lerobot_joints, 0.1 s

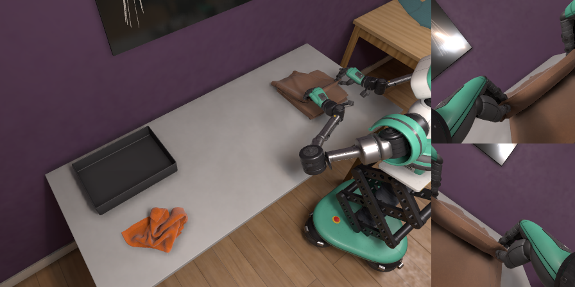R joints 67 61 -82 132 -16 -63 91, 536 -118 97, 64 10 -76, 76 8 65, 4, tips 16 32 124, 22 51 126, 3 51 127, -13 47 122, -27 88 110. L joints 66 56 -81 130 -14 -63 88, 537 92 97, 63 -12 -77, -76 13 -64, 0, tips 17 -36 124, 22 -52 126, 2 -49 126, -13 -48 122, -28 -49 109. Torso joints 199. Base. Camera -132 1180 1279, 48 -35 -80, -59 -81 0
{"right_j1.pos": 66.5, "right_j2.pos": 60.6, "right_j3.pos": -82.2, "right_j4.pos": 131.6, "right_j5.pos": -15.6, "right_j6.pos": -62.9, "right_j7.pos": 91.1, "right_grip.pos": 4, "right_thumb_x.pos": 15.8, "right_thumb_y.pos": 32.2, "right_thumb_z.pos": 123.9, "right_index_x.pos": 22.1, "right_index_y.pos": 51.3, "right_index_z.pos": 126.0, "right_middle_x.pos": 3.1, "right_middle_y.pos": 50.7, "right_middle_z.pos": 127.4, "right_ring_x.pos": -12.6, "right_ring_y.pos": 46.6, "right_ring_z.pos": 122.0, "right_little_x.pos": -27.5, "right_little_y.pos": 88.1, "right_little_z.pos": 109.6, "left_j1.pos": 66.0, "left_j2.pos": 56.3, "left_j3.pos": -81.2, "left_j4.pos": 130.2, "left_j5.pos": -14.4, "left_j6.pos": -63.3, "left_j7.pos": 87.5, "left_grip.pos": 0, "left_thumb_x.pos": 16.6, "left_thumb_y.pos": -35.9, "left_thumb_z.pos": 124.4, "left_index_x.pos": 21.9, "left_index_y.pos": -51.8, "left_index_z.pos": 126.1, "left_middle_x.pos": 1.9, "left_middle_y.pos": -49.5, "left_middle_z.pos": 125.9, "left_ring_x.pos": -12.9, "left_ring_y.pos": -47.5, "left_ring_z.pos": 122.0, "left_little_x.pos": -28.0, "left_little_y.pos": -49.3, "left_little_z.pos": 109.5, "t1.pos": 198.7, "forward.pos": 0.0, "left.pos": 0.0, "turn_left.pos": 0.0}

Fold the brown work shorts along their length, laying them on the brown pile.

{"right_j1.pos": 65.2, "right_j2.pos": 60.9, "right_j3.pos": -82.8, "right_j4.pos": 132.2, "right_j5.pos": -18.2, "right_j6.pos": -63.3, "right_j7.pos": 92.2, "right_grip.pos": 0, "right_thumb_x.pos": 20.7, "right_thumb_y.pos": 74.2, "right_thumb_z.pos": 101.9, "right_index_x.pos": 17.9, "right_index_y.pos": 24.2, "right_index_z.pos": 111.2, "right_middle_x.pos": 5.7, "right_middle_y.pos": 33.7, "right_middle_z.pos": 117.4, "right_ring_x.pos": -12.6, "right_ring_y.pos": 46.5, "right_ring_z.pos": 122.0, "right_little_x.pos": -27.0, "right_little_y.pos": 88.2, "right_little_z.pos": 109.6, "left_j1.pos": 64.7, "left_j2.pos": 56.6, "left_j3.pos": -81.6, "left_j4.pos": 130.9, "left_j5.pos": -16.8, "left_j6.pos": -63.7, "left_j7.pos": 88.6, "left_grip.pos": 0, "left_thumb_x.pos": 21.1, "left_thumb_y.pos": -78.9, "left_thumb_z.pos": 99.4, "left_index_x.pos": 17.5, "left_index_y.pos": -23.2, "left_index_z.pos": 111.3, "left_middle_x.pos": 5.7, "left_middle_y.pos": -36.1, "left_middle_z.pos": 117.8, "left_ring_x.pos": -12.8, "left_ring_y.pos": -47.3, "left_ring_z.pos": 121.9, "left_little_x.pos": -27.9, "left_little_y.pos": -50.1, "left_little_z.pos": 109.4, "t1.pos": 198.8, "forward.pos": 0.0, "left.pos": 0.0, "turn_left.pos": 0.0}
